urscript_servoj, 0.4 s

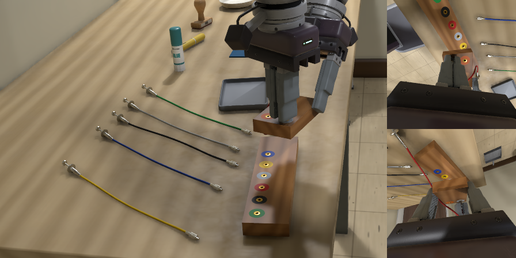R joints 16 55 30 85 -108 -40 15, 447 -160 102, 11 61 -79, -99 17 -1, 59. L joints -36 56 24 67 0 32 -82, 445 -88 119, 1 0 -100, 89 -46 1, 6. Torso joints 847. Camera 189 667 489, 42 -79 -44, -90 -42 -10
servoj([0.2837, 0.9661, 0.5168, 1.4786, -1.8880, -0.7019, 0.2597]) # right
rq_move(94) # right
servoj([-0.6240, 0.9797, 0.4134, 1.1740, -0.0028, 0.5656, -1.4258]) # left
rq_move(239) # left
set_torso([0.847])

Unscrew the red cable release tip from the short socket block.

servoj([0.2850, 0.9646, 0.5180, 1.4791, -1.8837, -0.7030, 0.2578]) # right
rq_move(130) # right
servoj([-0.6285, 0.9654, 0.4282, 1.1881, -0.0021, 0.5478, -0.5464]) # left
rq_move(255) # left
